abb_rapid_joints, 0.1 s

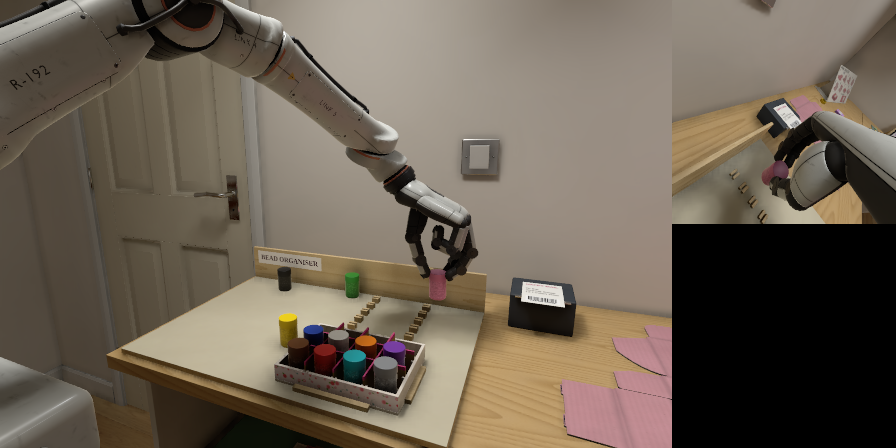R joints 17 50 69 -56 52 65, 776 -315 131, 0 0 -100, 36 -93 0, 25, tips 22 42 176, 33 88 178, 9 88 177, -14 59 80, -31 59 73. Torso joints 569. Base. Camera -26 -471 410, 88 42 -22, 43 -90 -2
MoveAbsJ [16.9,50.2,68.5,-56.5,52.3,65.0], vmax, fine, tool0;
g_MoveTo 25.0;
Set_thumb [21.7,42.0,176.1];
Set_index [33.4,88.2,177.6];
Set_middle [9.3,88.4,177.3];
Set_ring [-14.4,58.8,80.3];
Set_little [-30.8,58.9,72.6];
Set_torso [568.8];
Set_base [0.0,0.0,0.0];

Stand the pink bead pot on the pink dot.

MoveAbsJ [15.8,41.4,83.0,-57.5,45.0,68.8], vmax, fine, tool0;
g_MoveTo 10.0;
Set_thumb [24.5,74.8,164.4];
Set_index [30.6,71.2,171.8];
Set_middle [8.5,72.4,170.4];
Set_ring [-14.3,60.6,79.1];
Set_little [-30.2,58.9,72.0];
